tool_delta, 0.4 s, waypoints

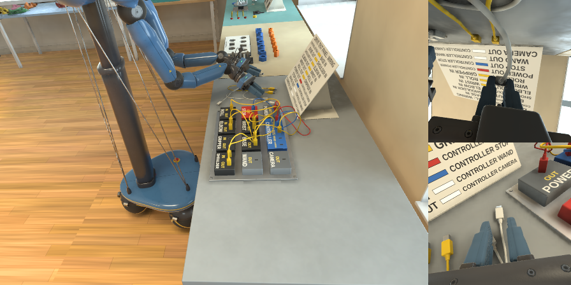R 172 756 1406, 72 50 -49, -57 0 -82, 25. L 178 716 1573, 87 33 -37, 42 -9 90, 15. Base. Camera 807, -6 60 80, 100 9 0

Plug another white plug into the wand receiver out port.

R504499561499499501500 L500500500500500500485 B500500500
